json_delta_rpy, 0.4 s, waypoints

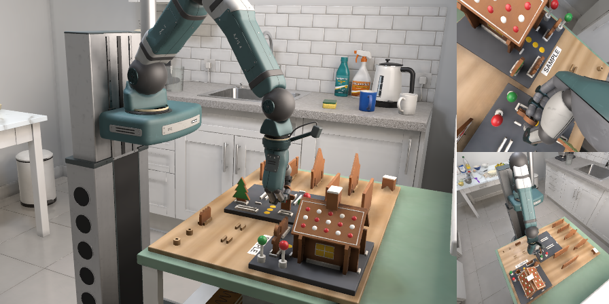R 541 -103 73, 8 60 -80, -10 -79 -60, 1, tips 8 19 116, 19 35 106, 5 36 102. Base. Camera 886 -1111 489, -43 86 -28, 89 45 2

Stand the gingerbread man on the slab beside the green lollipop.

{"arm": {"position": {"x": -0.3, "y": -2.3, "z": -13.7}, "rotation": {"roll": -0.2, "pitch": -0.7, "yaw": 0.7}, "grip": 0.00, "thumb": {"thumb_x": 0.0, "thumb_y": 2.8, "thumb_z": -1.3}, "index": {"index_x": 0.1, "index_y": -0.3, "index_z": -1.1}, "middle": {"middle_x": 0.0, "middle_y": -0.8, "middle_z": -0.2}}}
